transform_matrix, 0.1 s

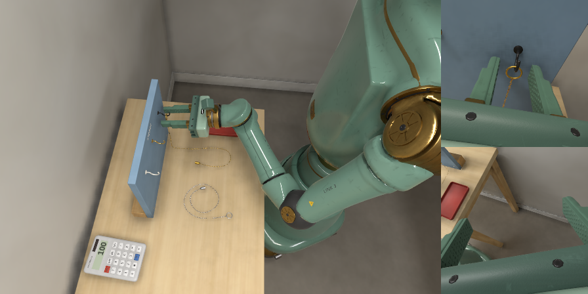R 397 -475 1137, 60 48 -64, 60 -80 -3, 110. L 551 75 983, 98 7 -17, 8 -100 1, 36. Camera 361 545 1710, 3 -48 -88, -99 -14 4
right matrix: 0.529 0.599 0.601 0.397 0.362 -0.800 0.478 -0.475 0.767 -0.035 -0.640 1.137; gripper: 0.110
left matrix: 0.168 0.076 0.983 0.551 0.023 -0.997 0.073 0.075 0.985 0.010 -0.169 0.983; gripper: 0.036

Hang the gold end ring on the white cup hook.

right matrix: 0.528 0.599 0.602 0.397 0.363 -0.800 0.478 -0.475 0.768 -0.035 -0.640 1.138
left matrix: 0.169 0.075 0.983 0.551 0.023 -0.997 0.072 0.075 0.985 0.010 -0.170 0.983
